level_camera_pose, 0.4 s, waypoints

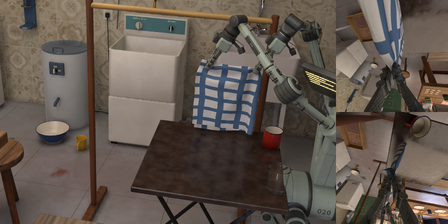R 415 572 1713, -47 88 8, -16 0 -99, 4. L 210 573 1743, -37 88 30, -16 26 -95, 4. Camera 1664, 2 42 91, 100 -6 0
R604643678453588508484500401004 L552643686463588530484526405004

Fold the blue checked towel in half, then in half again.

R604643678453588508484500401005 L552643686463588530484526405006
